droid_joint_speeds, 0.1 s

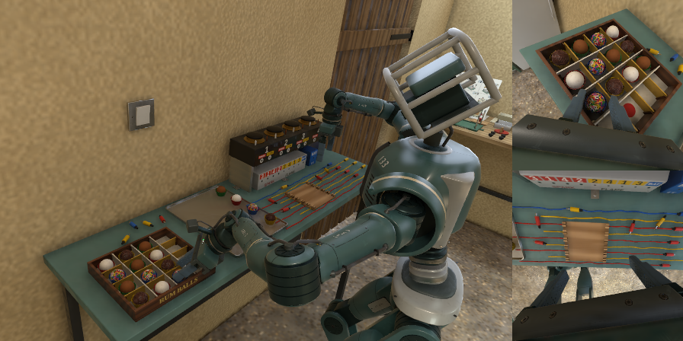R joints 96 72 -79 123 -80 103 -128, 357 -302 177, 0 -1 -100, 0 -100 1, 110. L joints 93 69 -113 117 36 -65 -88, 506 370 47, 61 28 -74, 43 -90 1, 43. Torso joints 378. Base. Camera 51 992 731, 36 -82 -45, -89 -45 10

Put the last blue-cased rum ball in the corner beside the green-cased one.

[-0.01, 0.00, 0.00, -0.02, -0.01, 0.00, -0.02, 0.00, 0.09, -0.24, 0.15, 0.16, 0.17, -0.38, 0.12, 0.61, 0.000, 0.000, 0.000, 0.00]
